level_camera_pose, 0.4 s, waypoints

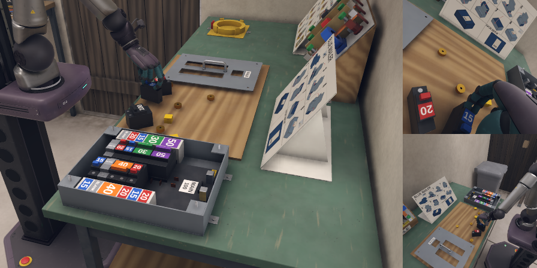R -171 584 1162, -1 100 0, 88 0 -48, 38, tips 15 21 124, 24 74 125, 6 73 125, -10 40 62, -21 40 56. Base. Camera 672, 0 56 83, 100 -1 0
R457646541499600500588500452038t500500500i500500500m500500500r500500500l500500500 B500500500

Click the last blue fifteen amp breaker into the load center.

R457628541500600500588500452023t501516497i500493499m500490497r500501498l500501498 B500501500
